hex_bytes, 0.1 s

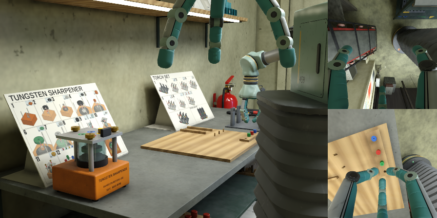R 361 299 1580, 0 100 -1, 22 -1 -98, 23, tips 0 -19 147, 17 10 147, -17 10 147. L 74 10 491, 0 100 0, 2 0 100, 142, tips 0 82 147, 71 -41 147, -71 -41 147. Base. Camera 397, 0 16 99, 100 0 0

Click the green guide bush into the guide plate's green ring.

800800800800800800D6B800800800800800800800800800800800800800800800000800800800800800800800800800800800800
